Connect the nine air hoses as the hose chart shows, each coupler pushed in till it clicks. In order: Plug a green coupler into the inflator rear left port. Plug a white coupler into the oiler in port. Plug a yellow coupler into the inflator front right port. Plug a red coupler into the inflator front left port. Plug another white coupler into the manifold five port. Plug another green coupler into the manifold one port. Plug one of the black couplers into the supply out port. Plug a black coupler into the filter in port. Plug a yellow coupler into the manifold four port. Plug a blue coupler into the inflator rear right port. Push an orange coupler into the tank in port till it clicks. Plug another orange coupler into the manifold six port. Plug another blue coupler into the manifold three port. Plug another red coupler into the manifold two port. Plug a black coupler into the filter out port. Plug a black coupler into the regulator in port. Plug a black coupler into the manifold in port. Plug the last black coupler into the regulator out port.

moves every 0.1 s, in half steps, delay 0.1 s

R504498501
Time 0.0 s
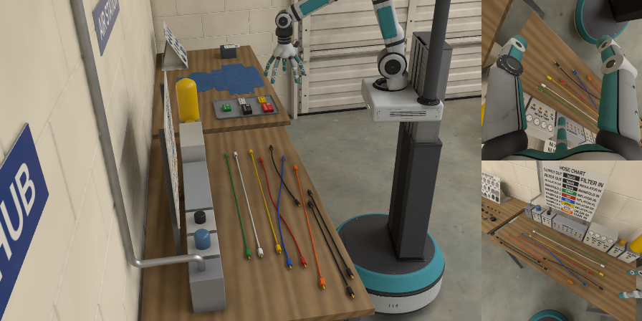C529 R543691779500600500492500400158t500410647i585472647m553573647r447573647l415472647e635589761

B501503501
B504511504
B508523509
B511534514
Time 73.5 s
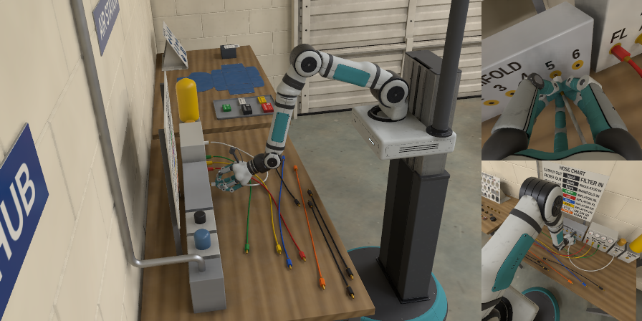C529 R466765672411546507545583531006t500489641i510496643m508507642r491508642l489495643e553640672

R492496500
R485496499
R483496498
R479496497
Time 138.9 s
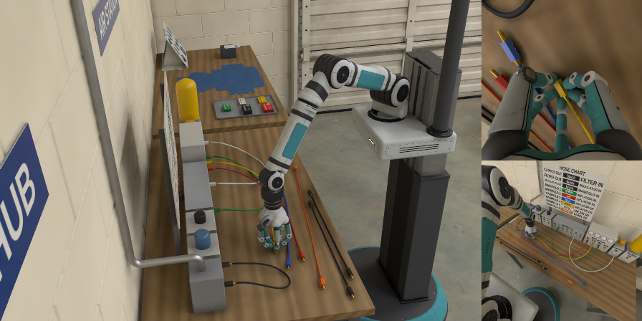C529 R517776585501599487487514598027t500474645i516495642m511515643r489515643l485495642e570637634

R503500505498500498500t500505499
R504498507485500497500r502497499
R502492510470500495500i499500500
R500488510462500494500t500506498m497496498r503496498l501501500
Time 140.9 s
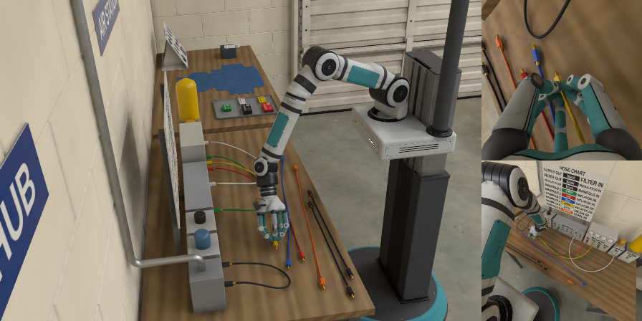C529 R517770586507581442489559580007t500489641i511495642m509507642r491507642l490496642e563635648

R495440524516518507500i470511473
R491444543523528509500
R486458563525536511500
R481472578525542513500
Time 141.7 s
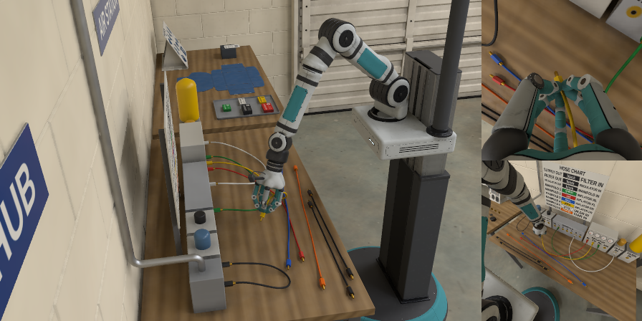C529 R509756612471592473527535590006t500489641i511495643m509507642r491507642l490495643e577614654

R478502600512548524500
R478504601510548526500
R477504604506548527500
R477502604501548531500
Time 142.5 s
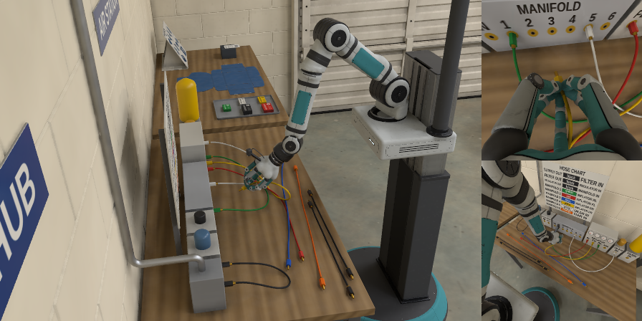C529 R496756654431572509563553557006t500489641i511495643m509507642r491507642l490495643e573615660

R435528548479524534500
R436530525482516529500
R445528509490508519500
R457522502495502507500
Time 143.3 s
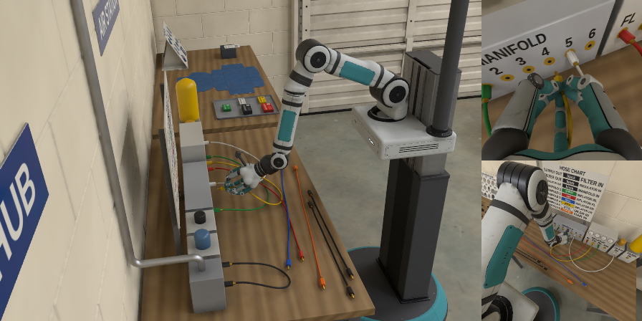C529 R476764662418555512555575537006t500489641i511495643m509507642r491507642l490495643e559633663

R500500502
hold
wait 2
R494496501499498506500
R485494499496496511500
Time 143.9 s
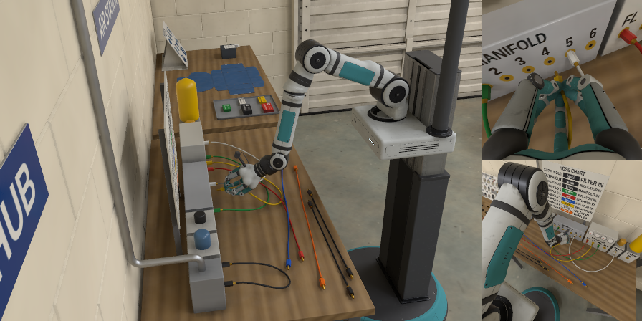C529 R475765662418555512555574537006t500489641i511495643m509507642r491507642l490495643e558633663

R483494498497496513500
R483494498497496513500
R485498497
R487500499
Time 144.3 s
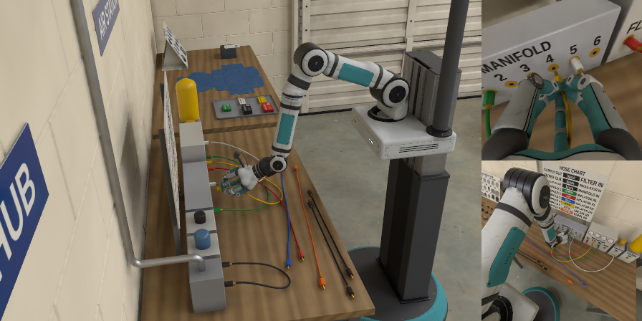C529 R472764661413549509549579537006t500489641i511495643m509507642r491507642l490495643e556637663

R492502500
R496504501
R498504500
R498502500
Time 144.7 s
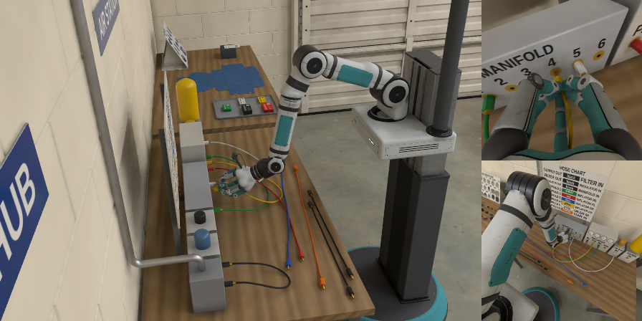C529 R469765660412547508547580537006t500489641i511495643m509507642r491507642l490495643e556638663

R496500501
R494498501
R492496502
R492496500
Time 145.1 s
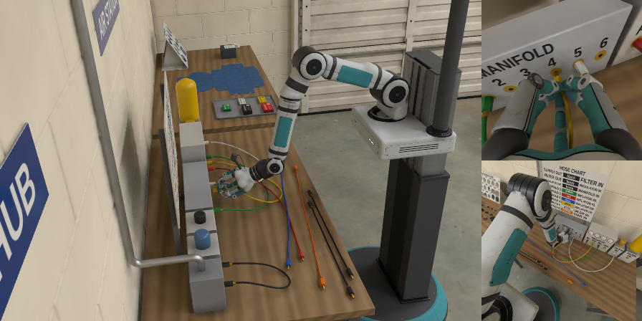C529 R468765660412547508547580537007t500489641i511496643m509507642r491507642l490495643e555639663

R492496502
hold
hold
hold
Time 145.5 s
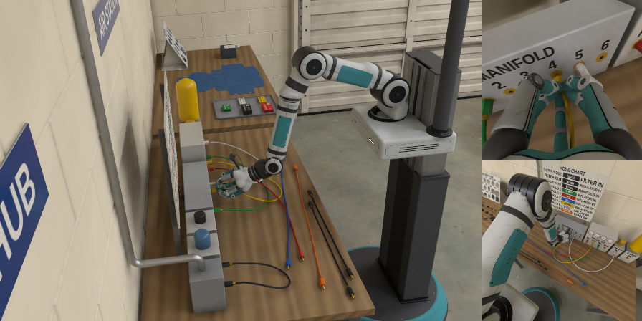C529 R467765660412548508547580537006t500489641i511496643m509507642r491507642l490496643e555639663

R492496500
R485496499
R482496500
R477494499
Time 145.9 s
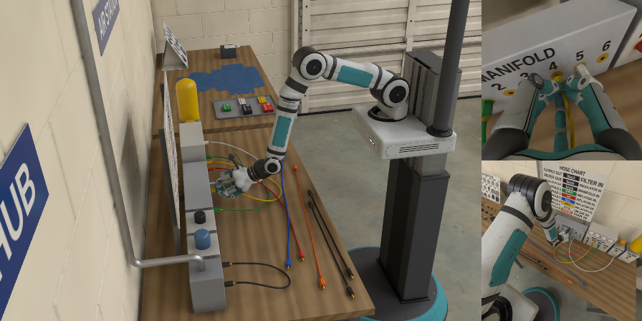C529 R466765660413548508547580537006t500489641i511496643m509508642r491507642l490496643e555640663

R477494497
R477494497
R481492498
hold
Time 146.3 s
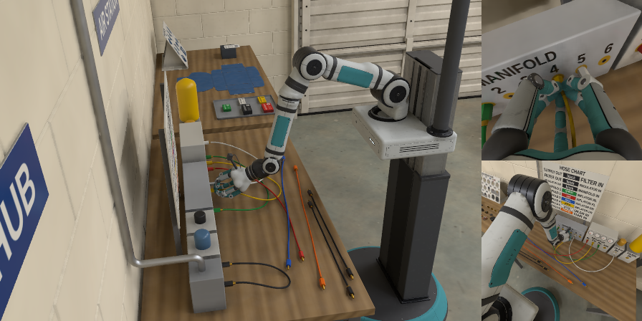C529 R465765660413548508548580537006t500489641i511496642m509508642r491507642l490496642e555640663

hold
R479492497
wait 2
R492494500t500514490i473509477m481479478r519479478l527509477
R501496504t500501498i489504491m491492492r509492492l511504491
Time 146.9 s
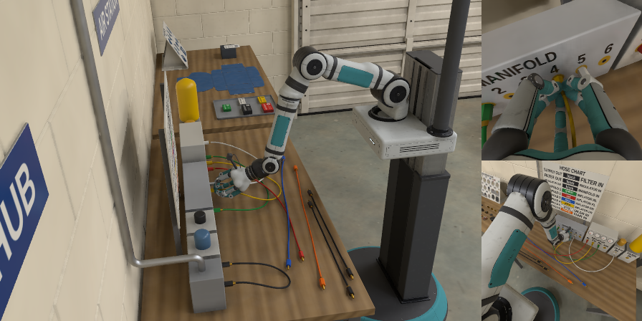C529 R465765660413549508548579537006t500490641i511496642m509508642r491507642l490496642e555640663

R507496505t500486504i509497501m504510502r496510502l490497501
R511494504t500481506i517495504m509516505r491517505l482495504
R526482506t500483506i520495505m509518505r490519505l480495505
R541466507502498502500i513497504m507512504r493512504l487496504
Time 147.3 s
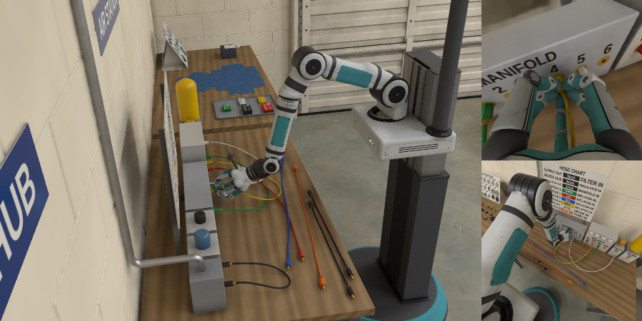C529 R465764660412548508547580537023t500478644i517494643m512514643r489514644l483494643e555639663

R551450509512490497500t500498500i505499501m502504501r497504501l495499501
R554442510525480492500
R548442514542468486500i499500500r501499499l501500500
R545450516554458484500
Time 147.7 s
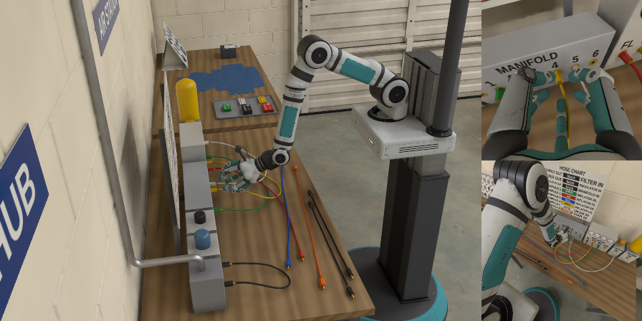C529 R475755661413549506545575548045t500470646i529491647m518525647r481525647l471491647e561628665

R543460527557452481500
R543470537559452480500
R544480547560452482500
R543488552557452481500
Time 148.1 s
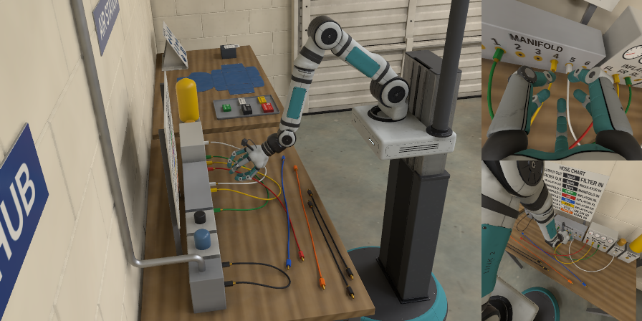C529 R485747666419559500530541586044t500470646i529491647m518525647r482525646l472491647e570614672

R541494554557452481500
R539498555555450481500
R537502555553448482500
R538502557553446482500
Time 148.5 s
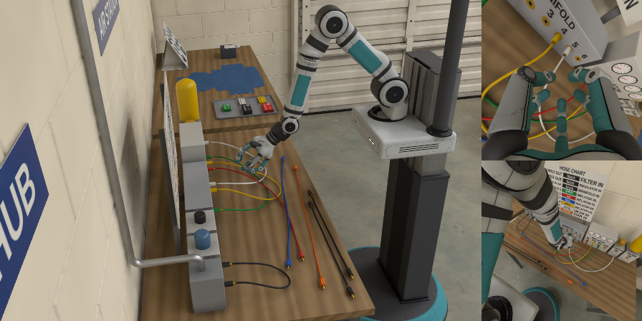C529 R494746677428570500498498600044t500470646i528491647m518525647r482525646l472491647e577608679

R538502557553446480500
R538502557551444480500
R537502555549444481500
R537502555547442481500
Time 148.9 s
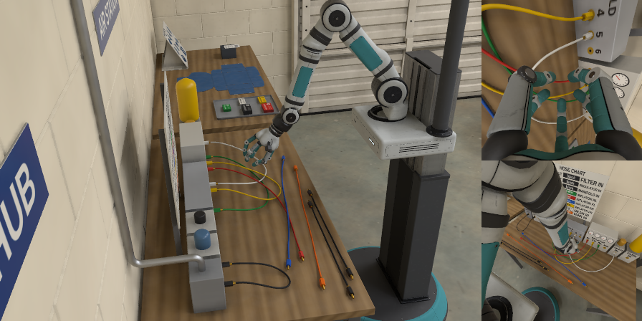C529 R502747689439579502457465583044t500470646i528491647m518525647r482525646l472491647e581604686

R535502554545442479500
R535502555544440478500
R535502554542438478500
R537502553540438476500
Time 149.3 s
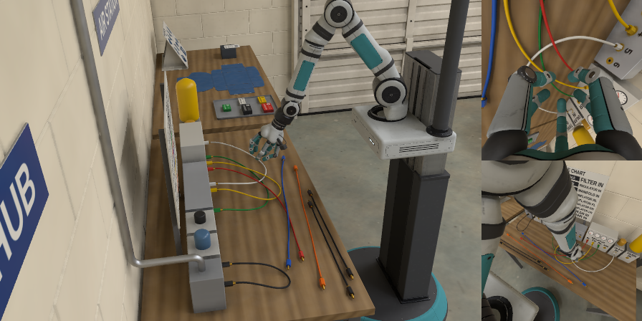C529 R509748699448585504426452547044t500470646i528491647m518525647r482525646l472491647e585602691

R537502555537438475500
R535502554533440476500
R525500539523458484500
R514498524512476491500
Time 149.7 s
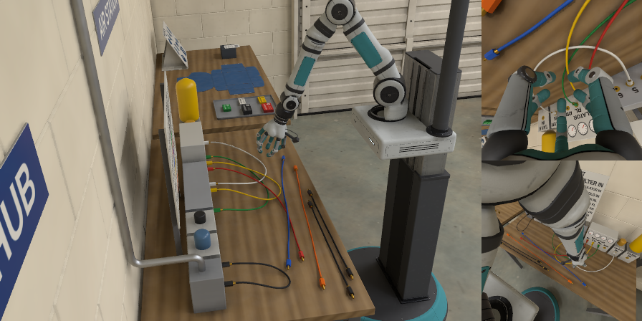C529 R518749712462592509408463488044t500470646i528491647m518525647r482525646l472491647e587601695

R507496513507486494500
R507496511505488495500
R507498513503488495500
R509498514503486495500
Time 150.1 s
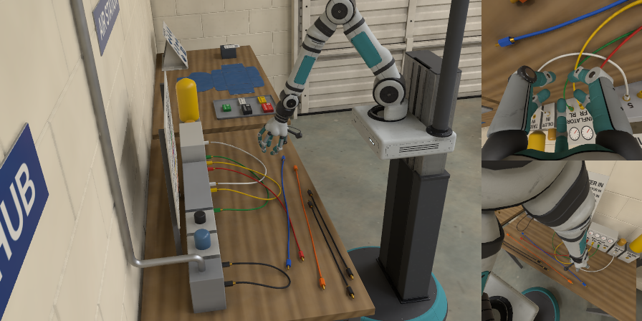C529 R520749715466593511409470472044t500470646i528491647m518525647r482525646l472491647e587601696

R509498512503486493500
R509498512503486493500
R509500512503486495500
R509500512505486495500
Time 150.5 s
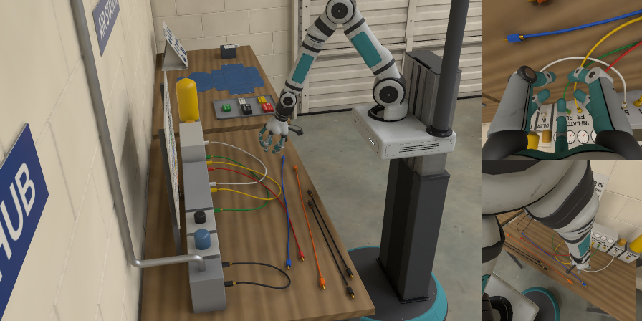C529 R522750718469594511411475462044t500470646i528491647m518525647r482525646l472491647e588601697

R516500523510472490500
R527500539514452482500
R534502550517438476500
R537504555517432474500
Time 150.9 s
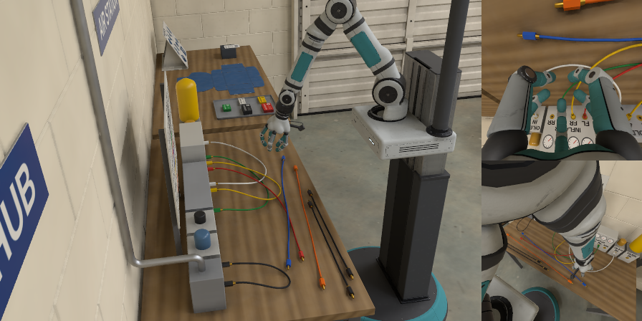C529 R525750723474596511420485442044t500470646i528491647m518525647r482525646l472491647e588601699

R537510555514430472500
R537514553512430471500
R531518546510434471500
R525524537506442474500
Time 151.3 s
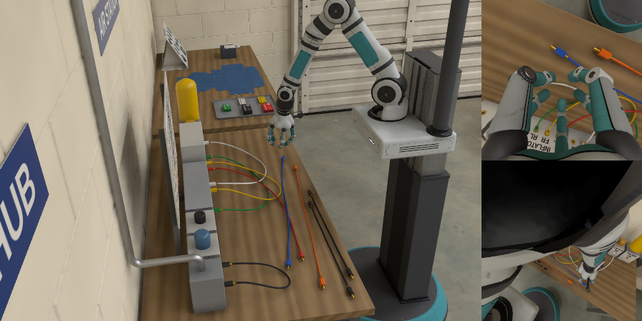C529 R533752734489599511458506409044t500470646i528491647m518525647r482525646l472491647e587603705

R518530525503456479500
R511536514503472487500
R505532505503484495500
R502520502
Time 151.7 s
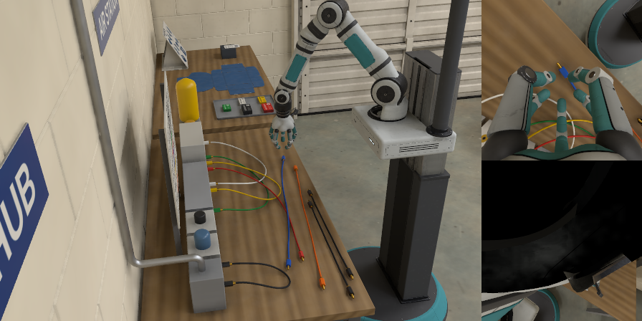C529 R537759740500599512492512401044t500470646i528491647m518525647r482525646l472491647e582608709

R502508500
R502504500500500500500
hold
hold
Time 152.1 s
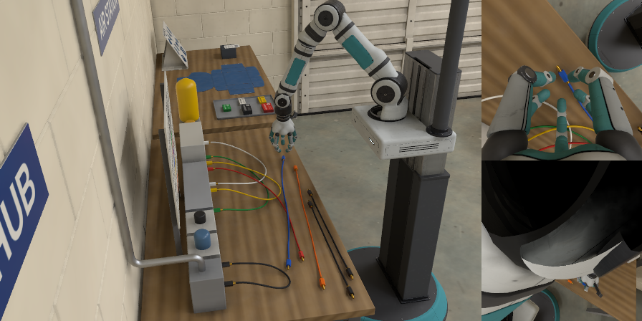C529 R537762741500599513495513401044t500470646i528491647m518525647r482525646l472491647e580610710

hold
hold
hold
R502498498
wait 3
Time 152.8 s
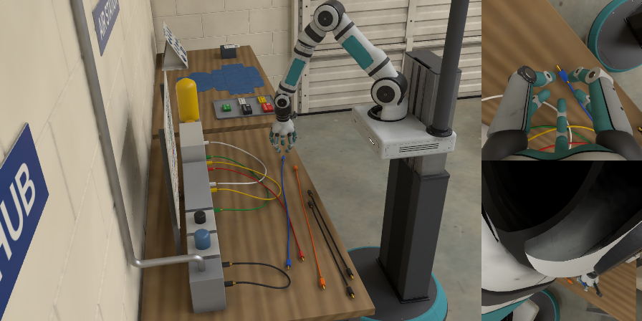C529 R537762740500599513496513401044t500470646i528491647m518525647r482525646l472491647e580611710

R503516495500502500500
R502534491500504500500
R502544491500504500500
R503542493500504500500
